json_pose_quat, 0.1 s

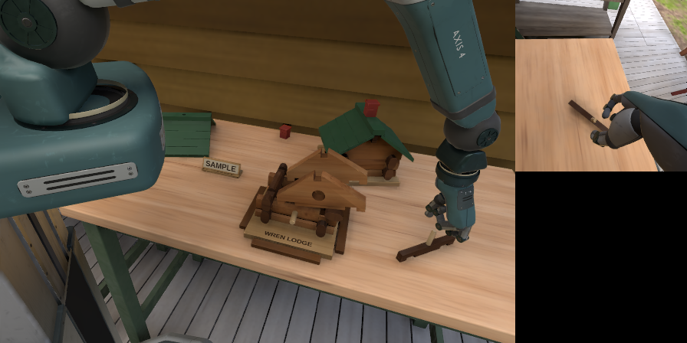R 663 -96 920, 13 58 -80, 3 -81 -58, 0, tips 15 41 124, 23 70 99, 5 41 64. Base. Camera 132 -428 1375, 30 76 -57, 93 -35 2
{"arm": {"position": [0.663, -0.096, 0.920], "rotation": [0.305, -0.950, 0.004, -0.068], "gripper": 0.000, "thumb": [0.015, 0.041, 0.124], "index": [0.023, 0.070, 0.099], "middle": [0.005, 0.041, 0.064]}, "base": [0.000, 0.000, 0.000]}

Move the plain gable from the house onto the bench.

{"arm": {"position": [0.664, -0.096, 0.925], "rotation": [0.304, -0.950, 0.004, -0.067], "gripper": 0.001, "thumb": [0.015, 0.040, 0.124], "index": [0.023, 0.071, 0.099]}}
